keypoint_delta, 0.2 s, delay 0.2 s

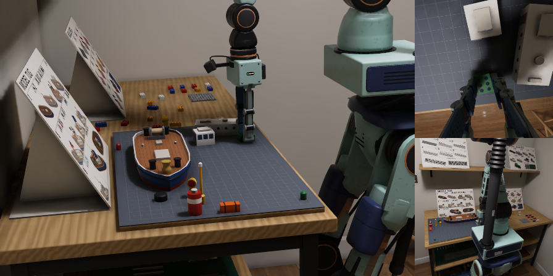R 76 463 1644, 0 100 0, -28 0 96, 29. Base. Camera 1321, -1 28 96, 100 4 0

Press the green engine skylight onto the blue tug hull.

R450458476496500532500500469 B500500500
